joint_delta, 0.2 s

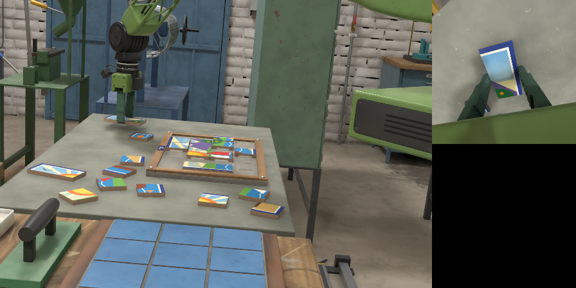R joints -5 72 61 0 47 -30, 1093 99 14, 0 0 -100, 58 -82 0, 54. Torso joints 816. Base. Camera -442 1034 391, 74 -63 -24, -63 -77 8

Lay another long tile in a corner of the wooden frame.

R502471549500480488489 B500500500
